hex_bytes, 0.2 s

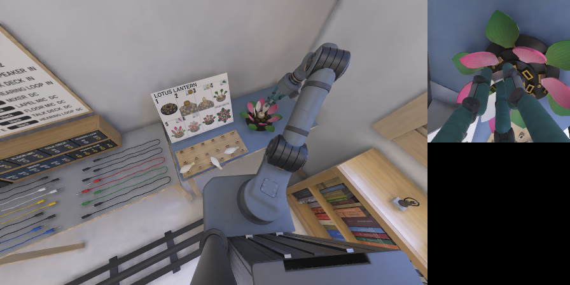R 338 656 638, -30 94 13, 94 32 -10, 20. Base. Head -4 61. Camera 758, 0 88 48, 100 0 0

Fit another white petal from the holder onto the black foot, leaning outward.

8007FB796800800800D8C800800800800800
